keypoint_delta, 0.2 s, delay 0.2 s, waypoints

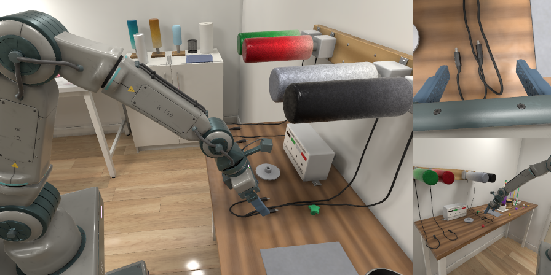R 120 482 451, 50 86 5, 9 1 -100, 93. Camera 1344, -2 55 83, 100 3 0

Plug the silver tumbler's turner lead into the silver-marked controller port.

R569502507503502441493501555
